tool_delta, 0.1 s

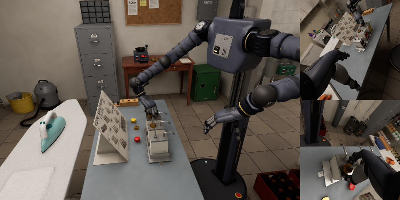R -10 656 1068, 0 100 0, 80 0 -61, 38, tips 15 20 124, 23 74 126, 6 74 125, -10 40 66, -21 39 60. L 278 480 630, 0 100 0, 86 0 -51, 96, tips 15 12 123, 21 -106 124, 4 -106 125, -13 -107 122, -28 -104 102. Base. Camera 807, -1 46 89, 100 2 0

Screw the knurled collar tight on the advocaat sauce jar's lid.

R500500500500500500490t500504500i500494500m500495500r500500500l500500499 L500500500 B500500500
